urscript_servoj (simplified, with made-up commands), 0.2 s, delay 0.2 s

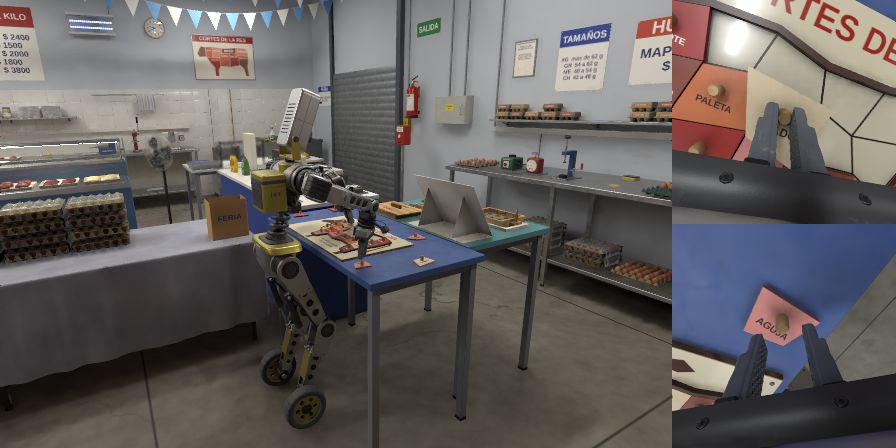R joints 71 118 -96 138 -93 72 69, 168 -391 52, -9 11 -99, -77 -64 0, 34. L joints 82 14 -96 120 -119 97 116, 351 6 74, 36 7 -93, 18 -98 0, 12. Torso joints 425. Base. Camera -660 -1717 629, 46 85 -27, 88 -48 -2
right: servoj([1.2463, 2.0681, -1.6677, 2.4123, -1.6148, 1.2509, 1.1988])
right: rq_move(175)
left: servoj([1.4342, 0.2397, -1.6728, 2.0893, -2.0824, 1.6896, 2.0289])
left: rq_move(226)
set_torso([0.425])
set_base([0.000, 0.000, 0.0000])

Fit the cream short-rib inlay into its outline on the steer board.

right: servoj([1.2457, 2.0642, -1.6674, 2.4132, -1.6189, 1.2523, 1.2042])
left: servoj([1.4049, 0.2345, -1.7288, 2.0772, -2.1326, 1.6523, 2.0472])
left: rq_move(254)
set_base([0.000, 0.000, -0.0001])
